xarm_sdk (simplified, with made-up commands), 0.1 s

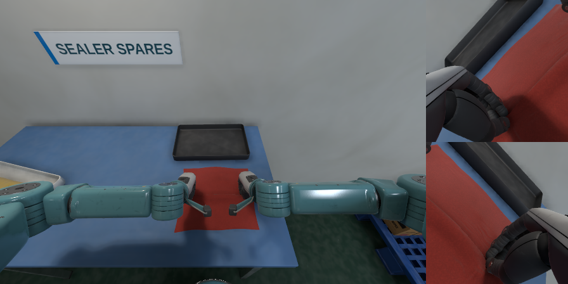R 420 -106 813, 1 0 -100, 100 9 1, 0, tips 15 43 121, 21 54 123, 4 57 123. L 415 78 813, 1 0 -100, -100 5 -1, 0, tips 16 -41 122, 21 -55 123, 4 -57 124. Base. Head 0 46. Camera 154 0 1347, 70 0 -72, 0 -100 0
right.set_servo_cartesian([419.9, -106.2, 812.7, 179.5, 0.0, 95.0])
right.set_gripper_position(0)
right.move_thumb(15.2, 43.1, 121.0)
right.move_index(20.9, 53.6, 123.0)
right.move_middle(4.1, 56.5, 123.3)
left.set_servo_cartesian([415.1, 77.6, 813.1, -179.3, 0.1, -92.8])
left.set_gripper_position(4)
left.move_thumb(15.5, -40.5, 122.0)
left.move_index(20.6, -55.0, 123.3)
left.move_middle(4.0, -57.1, 123.6)
base.move(0.0, 0.0, 0.0)
head.move(0.1, 45.9)

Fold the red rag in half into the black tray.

right.set_servo_cartesian([420.3, -105.9, 809.7, 179.7, 0.0, 95.0])
right.set_gripper_position(65)
right.move_thumb(15.2, 36.0, 124.1)
right.move_index(20.9, 58.0, 125.3)
right.move_middle(4.1, 58.1, 124.7)
left.set_servo_cartesian([414.6, 77.0, 809.7, -179.7, 0.1, -92.9])
left.set_gripper_position(73)
left.move_thumb(15.5, -35.5, 124.1)
left.move_index(21.0, -58.5, 124.8)
left.move_middle(4.1, -59.7, 125.1)
base.move(0.0, 0.1, 0.0)
head.move(0.1, 46.0)
